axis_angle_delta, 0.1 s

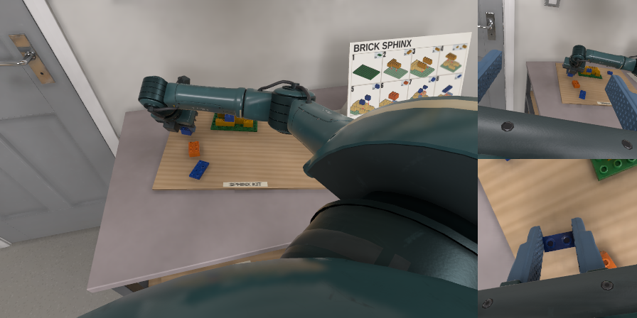R 601 -318 54, 29 -43 -85, -84 -54 -1, 30. L 310 242 435, 65 -76 -7, -76 -65 -5, 110. Base. Head -44 47. Camera 87 -55 493, 50 -47 -73, -69 -72 0

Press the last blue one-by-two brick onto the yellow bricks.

right position: -0.3 -4.8 2.0; rotation: 0.01 0.04 1.00 2.2; gripper: 2.1
left position: 0.0 0.0 0.0
base: 0.0 0.0 0.0
head: 0.1 0.0
